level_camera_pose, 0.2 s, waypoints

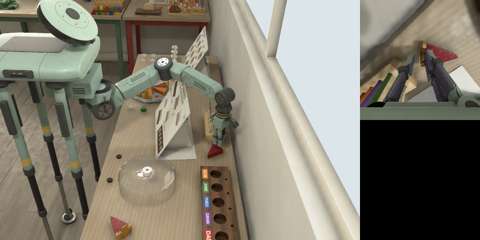R 213 986 1261, 0 100 0, -65 0 -76, 25. Base. Camera 1045, 1 57 82, 100 -2 0
R553746565500600500435500424025 B500500500

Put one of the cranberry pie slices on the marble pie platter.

R553746565500600500435500424001
